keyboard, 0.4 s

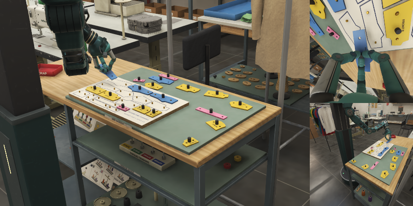R -250 626 1748, 18 95 27, -98 15 13, 7, tips 0 -12 151, 10 6 152, -10 6 152. Base. Camera 725, -2 42 91, 100 5 0

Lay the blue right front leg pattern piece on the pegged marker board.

> d1 f23 s37 k14 q7 l5 x7
